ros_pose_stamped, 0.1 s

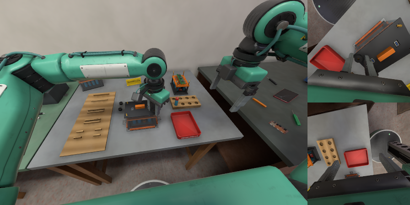R 372 -297 215, 0 0 -100, -100 0 0, 110. L 427 -57 116, 0 0 -100, 79 61 0, 29. Base. Head -8 45. Camera 135 -14 457, 70 -10 -71, -14 -99 0
right_pose: {position: {x: 0.3720, y: -0.2969, z: 0.2151}, orientation: {x: 0.707, y: -0.707, z: 0.000, w: 0.003}}
right_gripper: {position: 0.1100}
left_pose: {position: {x: 0.4268, y: -0.0570, z: 0.1157}, orientation: {x: 0.439, y: 0.899, z: 0.001, w: 0.001}}
left_gripper: {position: 0.0295}
base: {forward: 0.0000, left: 0.0000, turn_left: 0.000}
head: {pan: -0.144, tilt: 0.779}

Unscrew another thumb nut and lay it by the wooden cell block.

right_pose: {position: {x: 0.3723, y: -0.2965, z: 0.2150}, orientation: {x: 0.707, y: -0.707, z: -0.001, w: 0.003}}
left_pose: {position: {x: 0.4270, y: -0.0569, z: 0.1158}, orientation: {x: 0.570, y: 0.821, z: 0.001, w: 0.000}}
left_gripper: {position: 0.0005}
base: {forward: 0.0002, left: 0.0001, turn_left: 0.000}
head: {pan: -0.142, tilt: 0.779}
